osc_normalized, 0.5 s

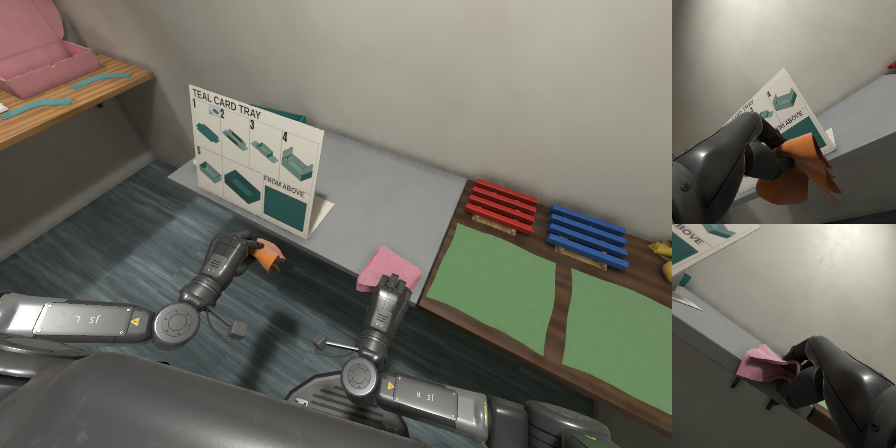R 365 -28 811, 75 -13 -64, 63 -11 77, 7, tips 17 43 119, 20 65 124, 4 65 124, -13 65 122, -28 66 109. L 346 278 903, 70 -8 -71, -70 7 -71, 4, tips 14 -35 125, 21 -54 127, 3 -54 127, -13 -48 122, -28 -49 110. Base. Head 14 52. Camera 67 20 1432, 59 15 -79, 24 -97 0

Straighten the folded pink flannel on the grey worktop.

[-0.026, 0.005, 0.020, 0.000, 0.000, 0.000, 1.00, -0.005, -0.028, 0.019, 0.002, 0.005, 0.005, -0.002, -0.001, -0.001, -0.001, -0.018, -0.003, 0.000, -0.017, 0.000, 0.000, 0.000, 0.000, 0.000, 0.000, 0.000, 1.00, 0.000, 0.000, 0.000, 0.000, 0.000, 0.000, 0.000, 0.000, 0.000, 0.000, 0.000, 0.000, 0.000, 0.000, 0.000, 0.000, 0.000, 0.000, 0.000, 0.000]
